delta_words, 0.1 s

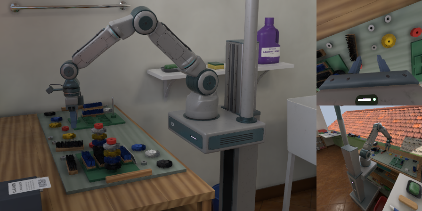R -356 482 1519, 0 100 1, -15 -1 99, 47. Base. Camera 1465, 0 26 97, 100 2 0

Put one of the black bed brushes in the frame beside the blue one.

R left 2 down 5 near 50 cw 2
